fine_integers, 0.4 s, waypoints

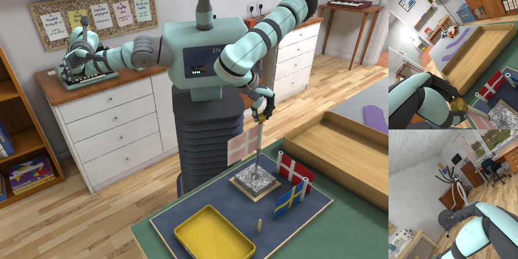R 400 -359 449, 72 69 -9, 68 -72 -12, 81, tips 13 -10 103, 18 89 104, 3 90 105. L 472 99 282, 0 0 -100, 43 -90 0, 18, tips 12 -23 104, 20 -53 106, 5 -53 105. Base. Camera 1079 -129 689, -82 4 -57, 10 99 -6
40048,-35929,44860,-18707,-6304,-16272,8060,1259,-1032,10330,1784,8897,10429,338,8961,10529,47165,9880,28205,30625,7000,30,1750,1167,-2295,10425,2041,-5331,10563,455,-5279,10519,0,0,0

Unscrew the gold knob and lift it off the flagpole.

40029,-35879,44876,-18701,-6325,-16281,8060,1258,-1031,10331,1785,8896,10429,337,8961,10529,47231,9953,28159,24808,19344,42,266,1460,-3972,9930,1874,-4464,10294,497,-4660,10247,2,0,-2
